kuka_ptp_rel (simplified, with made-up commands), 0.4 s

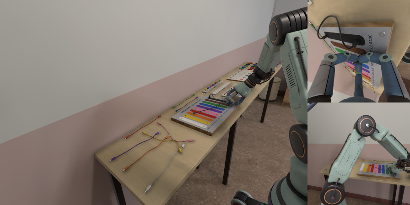R joints 61 21 109 63 59 116, 362 -343 42, 58 24 -78, -68 67 -30, 4, tips 0 -10 133, 7 4 131, -11 6 133. Torso joints 87. Base. Camera 53 584 495, 66 -62 -42, -72 -69 -9

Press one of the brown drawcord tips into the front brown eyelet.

PTP_REL {A1 -0.48, A2 -0.46, A3 0.64, A4 1.17, A5 -2.02, A6 -1.85}
GRIP(0.5)
SET_thumb({thumb_x 1.0, thumb_y -2.9, thumb_z 1.9})
SET_index({index_x 1.1, index_y 0.8, index_z 0.4})
SET_middle({middle_x -2.9, middle_y 1.9, middle_z 2.9})
